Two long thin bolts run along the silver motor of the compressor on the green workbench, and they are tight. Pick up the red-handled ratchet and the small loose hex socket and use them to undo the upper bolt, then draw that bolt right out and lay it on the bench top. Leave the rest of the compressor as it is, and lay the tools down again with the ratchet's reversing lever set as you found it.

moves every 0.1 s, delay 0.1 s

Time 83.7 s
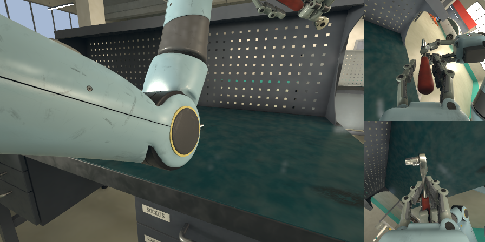C515 R572470367475587543519548414007e572463276 L558465361588530536546433442039e493519306 E526516

hold
hold
hold
hold
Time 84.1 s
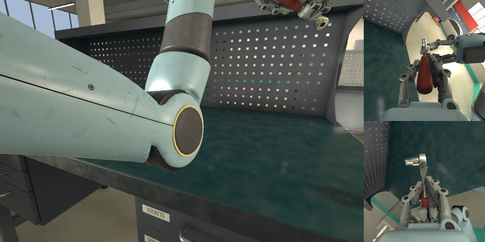C515 R572470366475587543519548414007e571463276 L558465361588530537547433443021e494519305 E526516

hold
R500499499500500500527
hold
hold
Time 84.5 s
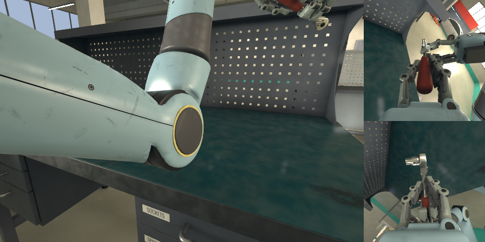C515 R572470366476587543519548414020e571463276 L558466361588530537548433443020e494519305 E526516

hold
hold
hold
R500497498
R501492496
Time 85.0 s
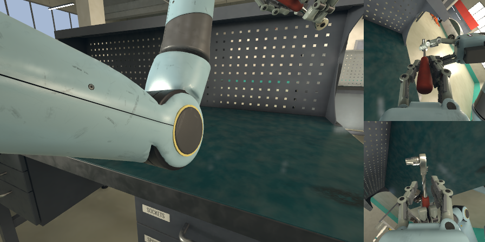C515 R572470366475587543519548414034e572463276 L558465361588530537548433443020e494519305 E526516

R503485493
R505480489
R505482490
R503490495
